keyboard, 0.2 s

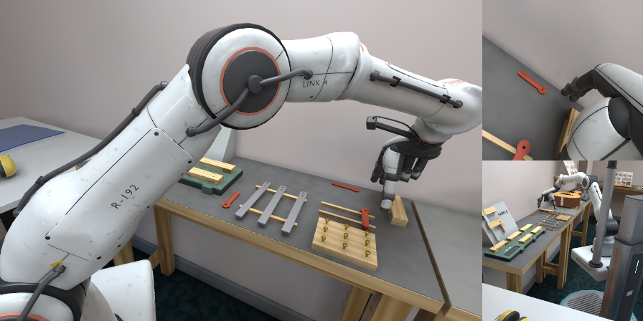R 412 323 551, -1 100 0, 41 1 91, 136, tips 21 -15 175, 34 148 177, 9 148 178, -14 57 94, -31 55 85. Base. Camera 392, 3 42 91, 100 -6 0

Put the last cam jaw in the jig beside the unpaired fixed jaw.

> d35 f7 s2
